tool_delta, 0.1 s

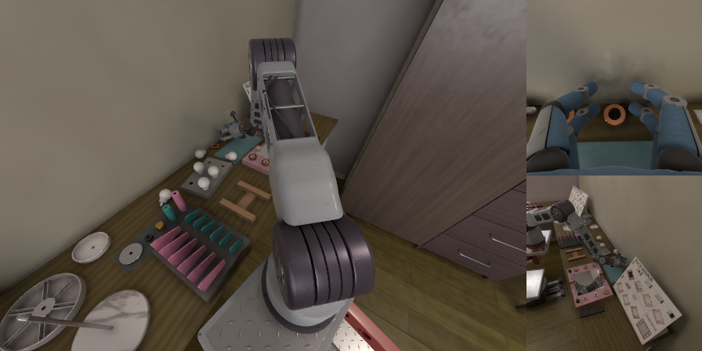R -213 523 844, -76 43 49, 54 -1 84, 46, tips 18 -31 147, 18 31 146, -18 30 146, -18 -31 147. Base. Camera 571, 0 72 70, 100 0 0

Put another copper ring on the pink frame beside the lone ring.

R488500505500500500501t500500500i500500500m500500500r500500500 B500500500
